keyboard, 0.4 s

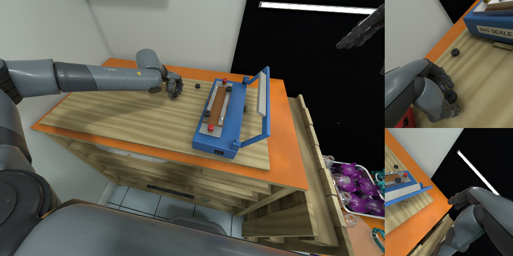R 389 160 330, 0 100 0, -7 0 100, 96, tips 17 -13 122, 29 106 123, 6 107 125, -18 107 121. L -82 451 544, 0 100 0, -48 -1 -87, 34, tips 17 -22 123, 26 -72 125, 6 -73 125, -13 -40 67. Base. Camera 481, 0 80 60, 100 0 0

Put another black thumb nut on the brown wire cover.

L> x10 thumb 0 -4 1 index 0 6 0 middle 0 7 0
